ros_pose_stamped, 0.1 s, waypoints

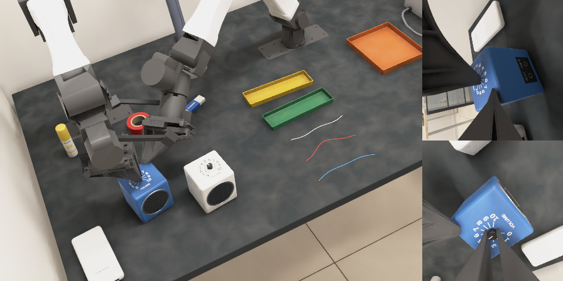R 381 -268 903, -1 0 -100, 95 -30 -1, 11. L 341 -239 898, 64 -54 -54, -43 33 -84, 0. Camera 1097 -326 1728, -65 21 -73, 42 90 -12
right_pose: {position: {x: 0.3812, y: -0.2676, z: 0.9029}, orientation: {x: -0.806, y: -0.592, z: 0.004, w: 0.004}}
right_gripper: {position: 0.0114}
left_pose: {position: {x: 0.3405, y: -0.2395, z: 0.8980}, orientation: {x: -0.379, y: 0.792, z: -0.435, w: 0.198}}
left_gripper: {position: 0.0000}

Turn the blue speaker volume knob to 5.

right_pose: {position: {x: 0.3810, y: -0.2677, z: 0.9034}, orientation: {x: -0.806, y: -0.592, z: 0.004, w: 0.004}}
right_gripper: {position: 0.0089}
left_pose: {position: {x: 0.3405, y: -0.2394, z: 0.8979}, orientation: {x: -0.380, y: 0.792, z: -0.435, w: 0.195}}
